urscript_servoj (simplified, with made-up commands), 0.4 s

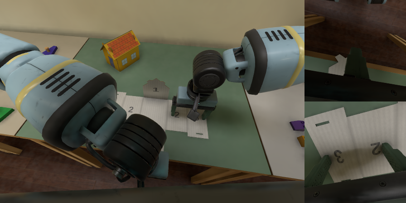R joints -43 146 64 115 92 -69 88, 454 -143 14, 0 0 -100, 18 98 0, 101. L joints 132 11 -104 133 -92 75 -68, 274 18 33, -2 0 -100, 17 99 0, 0. Torso joints 298. Base. Head -2 55. Camera 218 -2 438, 57 -2 -82, -4 -100 0
right: servoj([-0.7590, 2.5430, 1.1170, 2.0116, 1.6027, -1.1996, 1.5410])
right: rq_move(22)
left: servoj([2.2959, 0.1880, -1.8199, 2.3293, -1.6097, 1.3065, -1.1846])
left: rq_move(255)
set_torso([0.298])
set_base([0.000, 0.000, 0.0000])
set_head([-0.0367, 0.9597])

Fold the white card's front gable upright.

right: servoj([-0.7757, 2.5543, 1.1025, 1.9979, 1.5913, -1.1970, 1.5513])
right: rq_move(21)
left: servoj([2.2504, 0.1607, -1.9005, 2.3212, -1.7251, 1.2770, -1.1440])
left: rq_move(254)
set_torso([0.301])
